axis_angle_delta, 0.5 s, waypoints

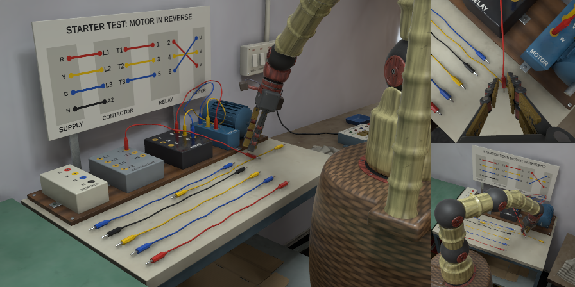R 574 -216 54, 21 21 -96, 71 -70 0, 20. Base. Camera -239 847 561, 63 -69 -35, -74 -67 -1

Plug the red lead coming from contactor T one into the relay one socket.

position: 0.2 0.2 -2.3; rotation: 0.19 0.32 0.93 0.6
base: 0.0 0.0 0.0
